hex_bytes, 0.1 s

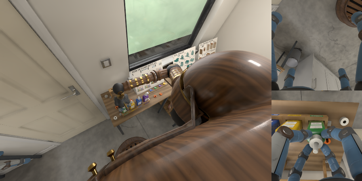R -115 788 365, 1 100 0, -97 1 23, 37, tips 0 -28 179, 29 0 179, 0 28 179, -29 0 179. L -611 545 -93, 0 100 0, 82 0 57, 195, tips 0 110 179, 110 0 179, 0 -110 179, -110 0 179. Base. Head -35 55. Camera 1738, 0 82 57, 100 0 0

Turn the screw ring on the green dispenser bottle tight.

8057FE7F78077F15BCD00800800800800800800800800800800800800800800800800800800000800800800800800800800800800800800800800800800800800
